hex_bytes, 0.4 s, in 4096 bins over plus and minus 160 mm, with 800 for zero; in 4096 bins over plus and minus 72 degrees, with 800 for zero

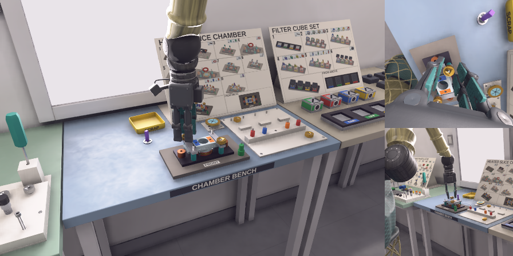R -29 370 655, 0 100 0, 20 0 98, 32. Base. Camera 440, -1 48 88, 100 2 0

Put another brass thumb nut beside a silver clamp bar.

6EC87663B8067FB71CB64800800800
